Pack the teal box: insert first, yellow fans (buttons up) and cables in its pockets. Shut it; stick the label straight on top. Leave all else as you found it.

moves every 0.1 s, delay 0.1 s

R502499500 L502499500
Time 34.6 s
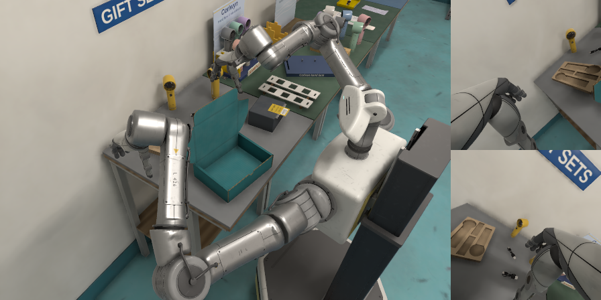C545 R502684516500600500426500567104t509490633i525612635m507613635r489613631e589653555 L439685423500600500574500433104t509510633i525388635m506387635r489387631e479684335

R505496507
R510492517
R517486529
R523482540
R526479545
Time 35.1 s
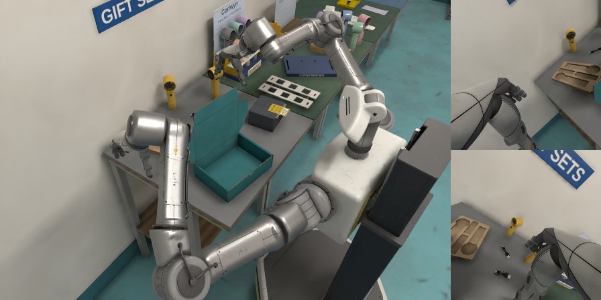C545 R508679527500600500426500567104t509490633i525612635m507613635r489613631e599653559 L439685423500600500574500433104t509510633i525388635m506387635r489387631e479684335

R527479546
R526479546 L501499499
R526479546e532501508
R526478546e530500506
R526478546e527501504
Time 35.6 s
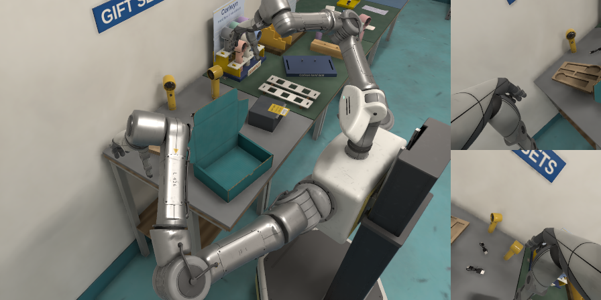C545 R520669550500600499426501567104t509490633i525612635m507613635r489613631e613654564 L439685423500600500574500433104t509510633i525388635m506387635r489387631e479684335

R523482540
R518486530
R511491518
R506496507
hold
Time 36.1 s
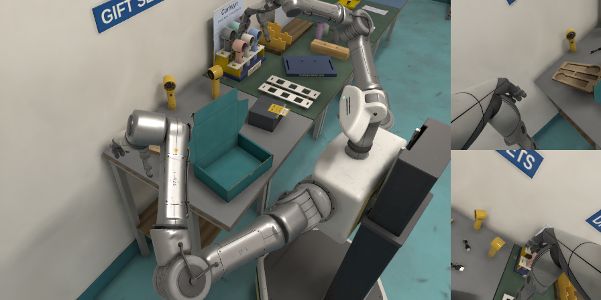C545 R529662566500600499426501567104t509490633i525612635m507613635r489613631e624655566 L439685423500600500574500433104t509510633i525388635m506387635r489387631e479684335

hold
hold
R501499500
B500501500
B498508503
B496521508
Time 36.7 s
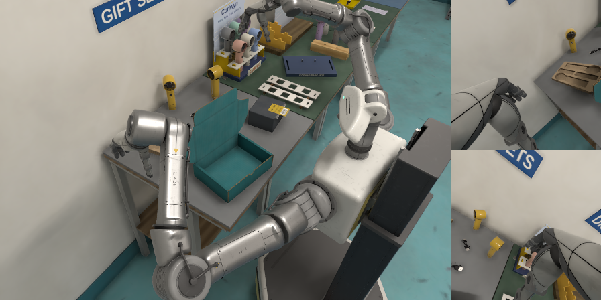C545 R529662566500600500426500567104t509490633i525612635m507613635r489613631e624655566 L439685423500600500574500433104t509510633i525388635m506387635r489387631e478684335

B493535514
B490546518
B488554521
B487559523
B487560523
